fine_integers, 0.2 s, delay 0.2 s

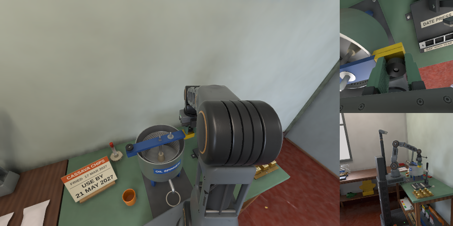R 384 -164 265, 0 0 -100, -25 -97 0, 29. Base. Head -27 40. Camera 16 127 749, 68 -35 -64, -45 -89 0
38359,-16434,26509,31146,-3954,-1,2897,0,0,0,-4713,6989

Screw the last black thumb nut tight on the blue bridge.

38404,-16368,26606,31156,-3919,13,3897,3,0,1,-4708,6990
